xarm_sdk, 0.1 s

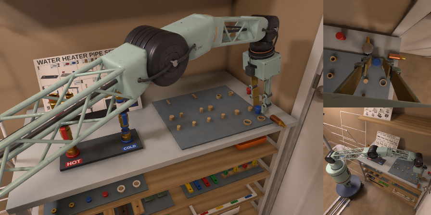R 1068 -537 59, 15 -15 -98, -71 -70 0, 47. Base. Camera 128 -505 623, 75 35 -55, 40 -92 -4
arm.set_servo_cartesian([1067.6, -537.1, 59.4, 179.9, -12.1, -45.3])
arm.set_gripper_position(227)
base.move(0.0, 0.0, 0.0)

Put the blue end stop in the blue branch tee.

arm.set_servo_cartesian([1068.5, -537.4, 59.4, 179.9, -12.1, -45.2])
arm.set_gripper_position(92)
base.move(-0.1, -0.1, 0.0)
